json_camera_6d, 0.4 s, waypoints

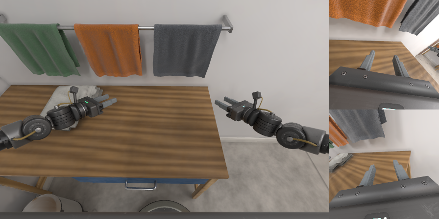R 271 -40 708, -52 -45 73, 86 -28 43, 51. L -257 -51 703, 62 -39 69, 79 32 -53, 51. Base. Head 0 52. Camera 1519, 0 -61 -79
{"right": {"position": [0.271, -0.040, 0.708], "rotation": [-0.012, -0.845, -0.534, 0.856, -0.285, 0.431], "gripper": 0.051}, "left": {"position": [-0.257, -0.051, 0.703], "rotation": [0.013, -0.865, -0.502, 0.788, 0.317, -0.527], "gripper": 0.051}, "base": [0.000, 0.000, 0.000], "head": [0.001, 0.909]}

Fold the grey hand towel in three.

{"right": {"position": [0.266, -0.092, 0.727], "rotation": [-0.015, -0.723, -0.691, 0.758, -0.458, 0.464], "gripper": 0.048}, "left": {"position": [-0.169, -0.099, 0.726], "rotation": [0.017, -0.738, -0.675, 0.723, 0.475, -0.502], "gripper": 0.048}, "base": [0.000, 0.000, 0.000], "head": [0.001, 0.909]}
